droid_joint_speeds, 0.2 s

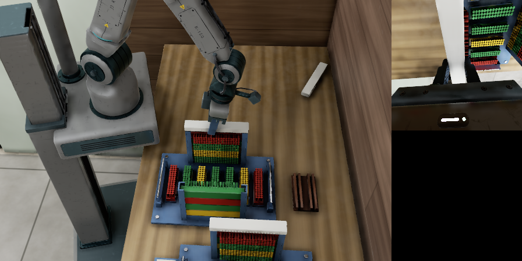R joints 37 17 5 132 -7 43 -11, 323 -180 974, -20 5 -98, -25 -97 0, 28. Torso joints 565. Base. Camera 166 -1020 1928, 8 65 -75, 98 -18 -4

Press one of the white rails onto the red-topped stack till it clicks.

[-0.02, 0.12, -0.02, 0.02, -0.03, -0.13, 0.03, 1.00, -0.001, 0.000, 0.000, 0.00]
